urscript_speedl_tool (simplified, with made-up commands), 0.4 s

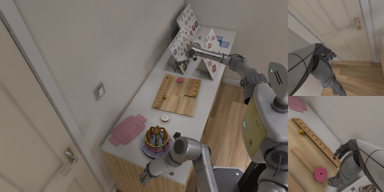R 221 1177 1395, 0 100 -1, -100 0 5, 69, tips 12 8 134, 26 94 135, 7 93 135, -11 44 71. L -7 895 378, 0 100 0, 98 0 22, 104, tips 9 10 133, 25 -112 135, 6 -113 135, -11 -113 131. Base. Camera 1310, -5 73 69, 100 7 0

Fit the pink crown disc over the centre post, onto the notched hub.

right: speedl(in_tool([-0.014, -0.013, -0.003, 0.00, -0.01, 0.04]), a=5)
right: rq_move(85)
right: set_thumb([0.000, 0.000, 0.000])
right: set_index([0.000, 0.000, 0.000])
right: set_middle([0.000, 0.000, 0.000])
right: set_ring([0.000, 0.000, 0.000])
left: speedl(in_tool([0.000, -0.001, 0.000, 0.00, 0.00, 0.00]), a=5)
left: rq_move(0)
left: set_thumb([0.000, 0.000, 0.000])
left: set_index([0.000, 0.000, 0.000])
left: set_middle([0.000, 0.000, 0.000])
left: set_ring([0.000, 0.000, 0.000])
set_base([0.000, 0.000, 0.000])
